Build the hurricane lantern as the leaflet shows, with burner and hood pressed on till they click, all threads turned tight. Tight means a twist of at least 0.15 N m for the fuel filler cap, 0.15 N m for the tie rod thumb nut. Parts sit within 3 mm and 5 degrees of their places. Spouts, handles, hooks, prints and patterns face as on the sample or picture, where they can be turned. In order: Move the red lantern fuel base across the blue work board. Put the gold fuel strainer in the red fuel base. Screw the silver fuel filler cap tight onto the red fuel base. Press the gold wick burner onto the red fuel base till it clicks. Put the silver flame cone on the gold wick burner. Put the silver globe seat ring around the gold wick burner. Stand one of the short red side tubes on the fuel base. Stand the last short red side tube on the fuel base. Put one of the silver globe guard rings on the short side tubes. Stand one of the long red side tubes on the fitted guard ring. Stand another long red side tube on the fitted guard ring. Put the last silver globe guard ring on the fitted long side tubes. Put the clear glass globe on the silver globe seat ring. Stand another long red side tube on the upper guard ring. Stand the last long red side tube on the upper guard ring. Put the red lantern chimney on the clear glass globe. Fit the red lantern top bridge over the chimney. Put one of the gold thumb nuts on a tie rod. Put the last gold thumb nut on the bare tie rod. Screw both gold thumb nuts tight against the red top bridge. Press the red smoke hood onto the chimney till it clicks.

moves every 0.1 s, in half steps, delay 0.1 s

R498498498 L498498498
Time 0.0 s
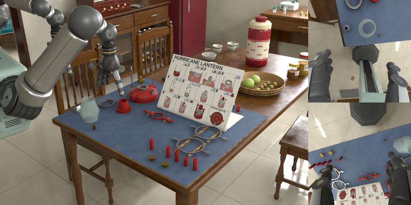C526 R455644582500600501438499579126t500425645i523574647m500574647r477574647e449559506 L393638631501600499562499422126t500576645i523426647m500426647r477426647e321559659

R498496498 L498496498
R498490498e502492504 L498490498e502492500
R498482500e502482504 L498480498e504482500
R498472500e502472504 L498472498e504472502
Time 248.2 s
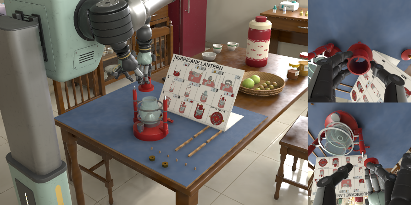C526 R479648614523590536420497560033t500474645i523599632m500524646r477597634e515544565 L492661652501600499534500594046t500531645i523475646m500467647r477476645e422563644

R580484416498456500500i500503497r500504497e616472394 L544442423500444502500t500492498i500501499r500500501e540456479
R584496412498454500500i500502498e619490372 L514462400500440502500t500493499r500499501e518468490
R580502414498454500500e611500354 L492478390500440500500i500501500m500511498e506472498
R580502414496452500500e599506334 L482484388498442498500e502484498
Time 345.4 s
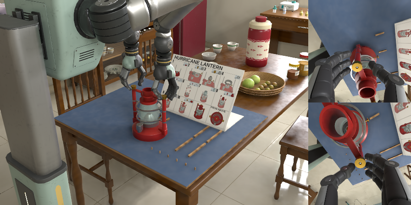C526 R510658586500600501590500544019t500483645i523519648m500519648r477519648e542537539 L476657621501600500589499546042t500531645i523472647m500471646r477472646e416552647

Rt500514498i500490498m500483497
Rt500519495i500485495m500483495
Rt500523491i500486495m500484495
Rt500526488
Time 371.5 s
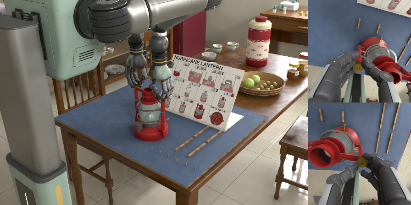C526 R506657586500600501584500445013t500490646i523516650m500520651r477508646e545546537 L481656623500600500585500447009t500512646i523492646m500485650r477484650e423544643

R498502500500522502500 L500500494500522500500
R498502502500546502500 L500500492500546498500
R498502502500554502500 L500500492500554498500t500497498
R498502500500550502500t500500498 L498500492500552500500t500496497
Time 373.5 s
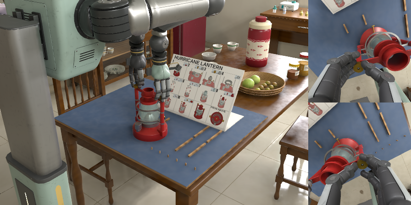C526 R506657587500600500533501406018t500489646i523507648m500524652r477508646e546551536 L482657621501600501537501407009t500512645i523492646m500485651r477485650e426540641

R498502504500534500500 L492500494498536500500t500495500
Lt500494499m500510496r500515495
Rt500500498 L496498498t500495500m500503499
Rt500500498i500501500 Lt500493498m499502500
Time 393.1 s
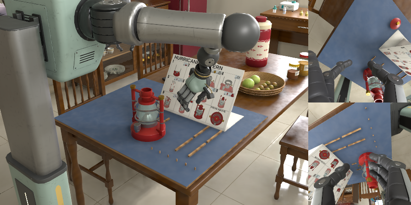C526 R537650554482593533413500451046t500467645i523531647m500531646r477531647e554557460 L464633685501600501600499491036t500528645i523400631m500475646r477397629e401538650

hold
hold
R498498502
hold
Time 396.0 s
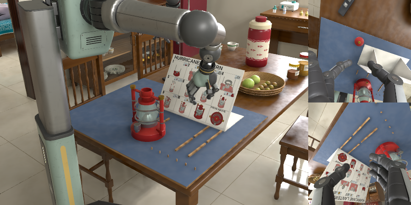C526 R548650566495593537401500486046t500467645i523531647m500531646r477531647e529557472 L527633714501600500590499456036t500528645i523400631m500475646r477397629e455538704

L496524500
L498554502
L498586502
L498604500
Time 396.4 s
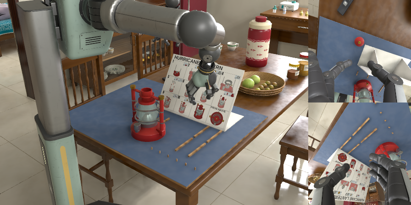C526 R548650565495593537401501486046t500467645i523531647m500531646r477531647e529557472 L526638714501600500590499456036t500528645i523400631m500475646r477397629e456541704

L494616500
L494616500
L494618500500498498500
L496612498
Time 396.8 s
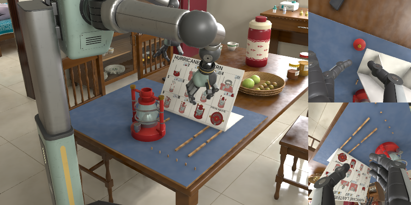C526 R548650565495593537401500486046t500467645i523531647m500531646r477531647e529557472 L526666714501600500590499456036t500528645i523400631m500475646r477397629e462560701

L496600500
L496588500e521580468
L496564500e517562472
L496544500
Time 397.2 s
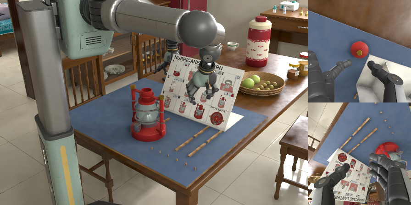C526 R548650565495593537401500486046t500467645i523531647m500531646r477531647e529557472 L527686714501600500590499456036t500528645i523400631m500475646r477397629e465572697

L498520500
hold
hold
hold
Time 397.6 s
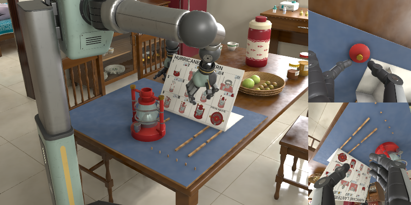C526 R548650565495593537401500486046t500467645i523531647m500531646r477531647e529557472 L526692714502600500590499456036t500528645i523400631m500475646r477397629e466577694

L496520500
L496544500
L496546498
L498534498
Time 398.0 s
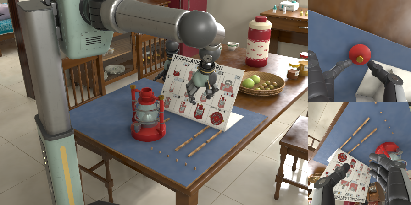C526 R548650565495593537401500486046t500467645i523531647m500531646r477531647e529557472 L526697714501600500590499456036t500528645i523400631m500475646r477397629e467582691

L496518500
hold
hold
hold
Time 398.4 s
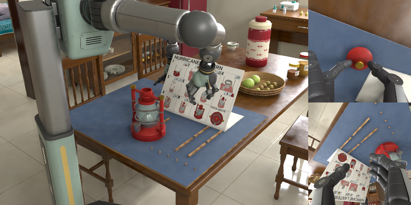C526 R548650565495593537401500486046t500467645i523531647m500531646r477531647e529557472 L526702714502600500590499456036t500528645i523400631m500475646r477397629e469586687

hold
Lt500496500i500498498m500503500
Lt500493500m500507500
Lt500490500m500510500
Lt500489500m500510500
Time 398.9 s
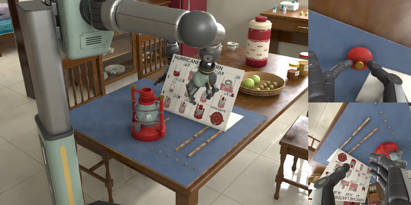C526 R548650565495593537401500486046t500467645i523531647m500531646r477531647e529557472 L527702714502600500590499456030t500525645i523400632m500477646r477397629e469586687

Lt500496499m500505499r500501501
Lt500492497i500501500m500512495r500505505
Lt500488494i500503503m500519491r500506505
Lt500487495i500505504m500519492r500506505
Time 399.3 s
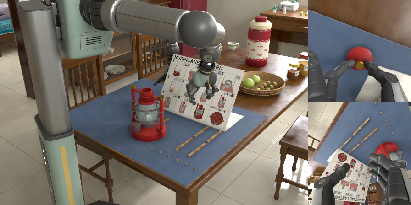C526 R548650565495593537401500486046t500467645i523531647m500531646r477531647e529557472 L527702714502600500590499456015t500518645i523403634m500485646r477399631e469586687

Lt500487495i500505504m500519492r500506505
Li500505504r500506505
Li500504503r500507505
Li500503502
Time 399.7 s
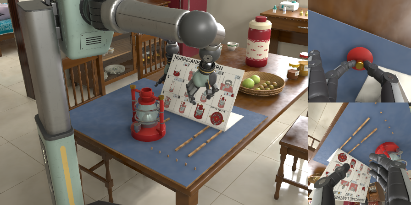C526 R548650565495593537401500486046t500467645i523531647m500531646r477531647e529557472 L527702714502600500590499456014t500517644i523408638m500485646r477405636e469586687

hold
Lr500504502
Li500502501r500505503
L494496500
Li500503502r500505502
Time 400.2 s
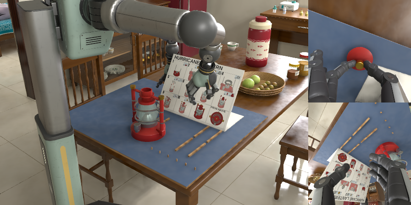C526 R548650565495593537401500486046t500467645i523531647m500531646r477531647e529557472 L526702714502600500590499456014t500517644i523412640m500485646r477414642e469586687

Li500503502r500503501
L496498500r500503501
Li500501500r500504502
L496494500
L496474500i500501500
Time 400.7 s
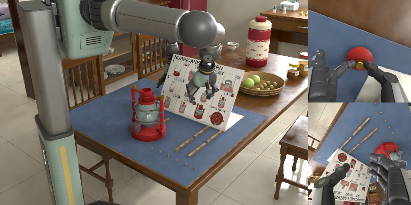C526 R548650565495593537401500486046t500467645i523531647m500531646r477531647e529557472 L526702715502600500590499456014t500517644i523415642m500485646r477420644e468586688

L496448500i500503501
L496418500i500504502r500501500
L496398498i500504502
L496388500i500504502
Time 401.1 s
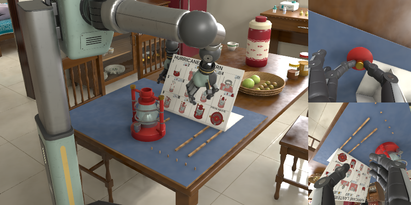C526 R548650565495593537401500486046t500467645i523531647m500531646r477531647e529557472 L526692714502600500590498457014t500517644i523418643m500485646r477422645e465577695

L496386500
L498384500
L498384498
L498384498
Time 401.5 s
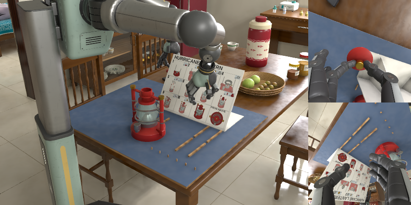C526 R548650565495593537401500486046t500467645i523531647m500531646r477531647e529557472 L526667714502600500590498457014t500517644i523421645m500485646r477422645e459559703

L498384500
L496384498500498502500
L496392488500496502500
L497406462500486500500e496442492
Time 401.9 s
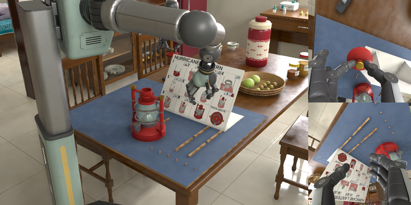C526 R548650565495593537401500486046t500467645i523531647m500531646r477531647e529557472 L526638713502600500591499458014t500517644i523421645m500485646r477422645e454542706

L495430434500472500500e500446488
L496464408500462502500e510460482
L494496392500456502500e520486482
L494510386502454502500e528492479
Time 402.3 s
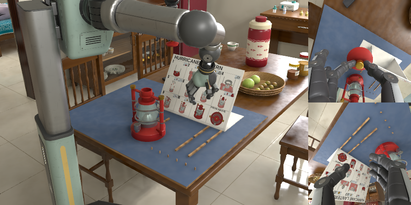C526 R548650565495593537401500486046t500467645i523531647m500531646r477531647e529557472 L525627697501600501598499479014t500517644i523421645m500485646r477422645e454533703

L494514386502452500500e535494475
L494512386500452500500e539506473
L494512386500452500500e543504467
L492512388500454502500e549496457
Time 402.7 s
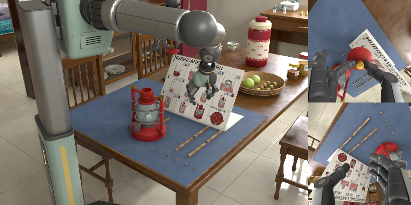C526 R548650565495593537401500486046t500467645i523531647m500531646r477531647e529557472 L524629675500600502599500511014t500517644i523421645m500485646r477422645e460533699

L494512386500452502500e551508457
L494512386500452500500e551510453
L494512390500454500500e549500445
L494510402500458500500e547502443
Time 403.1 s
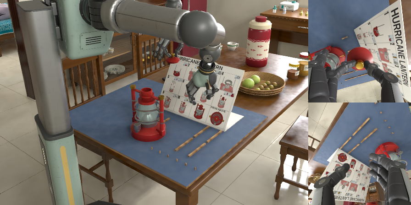C526 R548650565495593537401500486046t500467645i523531647m500531646r477531647e529557472 L523633646498600502587500548014t500517644i523421645m500485646r477422645e473533686

L494508418498464502500
L495506440498474500500
L495504460500482500500
L496500482
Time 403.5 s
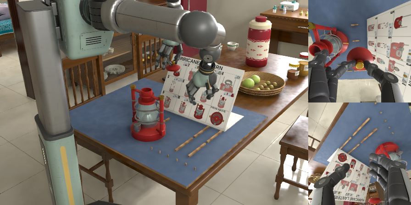C526 R548650565495593538401500486046t500467645i523531647m500531646r477531647e529557472 L523635631497600501574501567014t500517644i523421645m500485646r477422645e478535680

L496500494498498500500
hold
L496498502
hold
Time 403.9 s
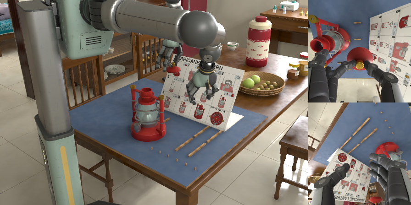C526 R548650565495593537401500486046t500467645i523531647m500531646r477531647e529557472 L522635628497600501572502570014t500517644i523421645m500485646r477422645e479536679

hold
L498498502
hold
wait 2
B498498503
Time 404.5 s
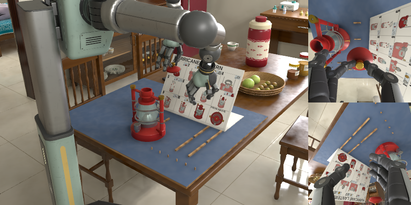C526 R548650565495593537401500486046t500467645i523531647m500531646r477531647e529557472 L523635628497600501572502570014t500517644i523421645m500485646r477422645e479536679

B492491511
L496498500 B483481523
B474471533
B468463542
